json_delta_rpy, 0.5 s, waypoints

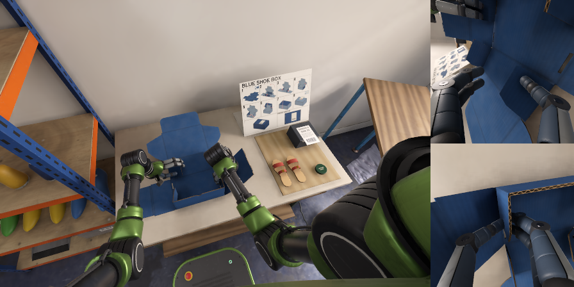R 456 -155 57, -1 19 -98, 3 98 19, 0, tips 0 -3 141, 12 10 146, -12 10 146. L 559 33 78, 11 -81 -57, -8 57 -82, 62, tips 0 40 146, 12 -39 146, -12 -39 146. Base. Head -16 56. Camera 99 -19 928, 54 -16 -83, -28 -96 0

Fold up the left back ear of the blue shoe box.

{"right": {"position": {"x": -3.3, "y": 0.2, "z": -10.7}, "rotation": {"roll": -0.2, "pitch": 0.6, "yaw": 0.0}, "thumb": {"thumb_x": 0.0, "thumb_y": 16.3, "thumb_z": -8.9}, "index": {"index_x": 0.0, "index_y": -20.7, "index_z": -9.1}, "middle": {"middle_x": 0.0, "middle_y": -20.5, "middle_z": -9.4}}, "left": {"position": {"x": 3.0, "y": -8.2, "z": -10.5}, "rotation": {"roll": -0.1, "pitch": 0.0, "yaw": 0.1}, "grip": 0.48, "thumb": {"thumb_x": 0.0, "thumb_y": -1.1, "thumb_z": -1.0}, "index": {"index_x": 0.0, "index_y": 0.2, "index_z": -0.3}, "middle": {"middle_x": 0.0, "middle_y": 0.4, "middle_z": -0.4}}, "head": {"pan": 0.1, "tilt": 0.0}}
